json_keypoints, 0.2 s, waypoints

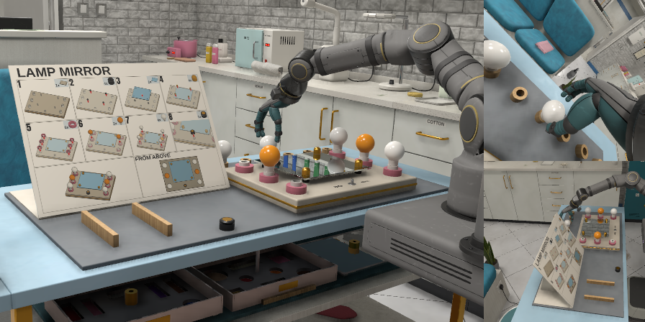R 678 26 923, 0 0 -100, 100 3 0, 56, tips 13 5 104, 20 74 105, 5 73 105. Base. Camera -549 951 1234, 80 -55 -24, -56 -83 4
{"arm": {"points": [677.9, 26.5, 1043.2, 640.2, 25.1, 923.1, 715.8, 27.3, 923.2], "thumb": [12.7, 5.4, 104.4], "index": [19.6, 73.8, 105.2], "middle": [5.3, 73.5, 104.8]}, "base": [0.0, 0.0, 0.000]}

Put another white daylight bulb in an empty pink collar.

{"arm": {"points": [677.7, 26.3, 1026.8, 647.2, 25.5, 906.7, 708.6, 26.7, 906.8], "thumb": [12.7, 13.0, 104.4], "index": [19.6, 65.7, 105.2], "middle": [5.2, 65.6, 104.8]}, "base": [0.5, -0.4, 0.000]}
